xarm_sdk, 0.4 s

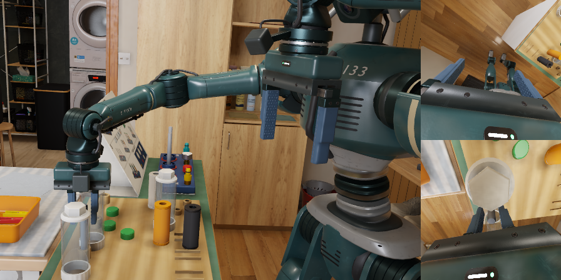R 579 -195 105, 0 0 -100, -96 28 0, 32. L 362 207 374, 0 0 -100, 0 -100 0, 110. Base. Camera 713 658 515, -43 -87 -25, -90 43 7
right.set_servo_cartesian([578.9, -194.8, 105.3, 179.9, 0.0, -106.3])
right.set_gripper_position(245)
left.set_servo_cartesian([362.1, 206.9, 374.3, 180.0, 0.0, 0.1])
left.set_gripper_position(850)
base.move(0.0, 0.0, 0.0)

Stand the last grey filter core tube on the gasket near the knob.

right.set_servo_cartesian([578.5, -194.0, 105.4, 179.9, 0.0, -106.3])
right.set_gripper_position(60)
